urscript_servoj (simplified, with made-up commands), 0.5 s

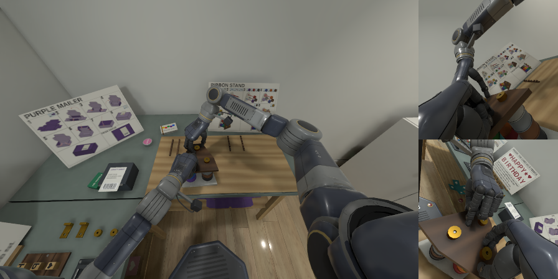R joints 18 79 -77 59 110 -86 -77, 510 -20 163, 0 0 -100, -44 90 0, 32, tips 15 23 124, 24 70 126, 7 70 125, -10 40 66, -21 39 60. L joints 79 21 -121 124 -11 -44 29, 429 -7 154, 51 -30 -81, -70 40 -59, 0, tips 21 -44 80, 17 -50 125, 6 -44 75, -10 -40 66, -23 -38 59. Torso joints 582. Base. Camera 109 -12 643, 67 -10 -73, -15 -99 0
right: servoj([0.3105, 1.3751, -1.3472, 1.0247, 1.9164, -1.5048, -1.3402])
right: rq_move(171)
right: set_thumb([0.015, 0.023, 0.124])
right: set_index([0.024, 0.070, 0.126])
right: set_middle([0.007, 0.070, 0.125])
right: set_ring([-0.010, 0.040, 0.066])
right: set_little([-0.021, 0.039, 0.060])
left: servoj([1.3838, 0.3643, -2.1153, 2.1641, -0.1904, -0.7609, 0.5091])
left: rq_move(255)
left: set_thumb([0.021, -0.044, 0.080])
left: set_index([0.017, -0.050, 0.125])
left: set_middle([0.006, -0.044, 0.075])
left: set_ring([-0.010, -0.040, 0.066])
left: set_little([-0.023, -0.038, 0.059])
set_torso([0.582])
set_base([0.000, 0.000, 0.0000])

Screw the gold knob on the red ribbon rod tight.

right: servoj([0.1767, 1.4322, -1.3882, 0.8221, 1.9828, -1.6845, -1.6560])
right: set_index([0.024, 0.071, 0.126])
right: set_middle([0.007, 0.069, 0.125])
left: servoj([1.3809, 0.3627, -2.1157, 2.1346, -0.1870, -0.7581, 0.5068])
left: set_index([0.017, -0.047, 0.124])
left: set_ring([-0.010, -0.041, 0.066])
set_base([0.000, 0.000, -0.0003])
